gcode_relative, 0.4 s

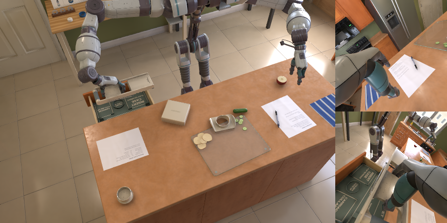R 308 -743 327, -1 -3 -100, -2 100 -3, 101, tips 21 -3 153, 30 118 155, 6 119 155. L 703 342 376, 17 -5 -98, -95 25 -17, 58, tips 21 -5 153, 21 -111 154, 8 -54 93. Base. Camera 1580 -795 1681, -58 19 -79, 37 93 -5

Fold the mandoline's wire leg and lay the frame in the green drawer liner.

T1 G91 G1 X-18.1 Y-15.2 Z-88.7 A0.0 B0.0 C0.0 S85.9
T2 G91 G1 X0.0 Y0.0 Z0.0 A0.0 B0.0 C0.0 S57.8
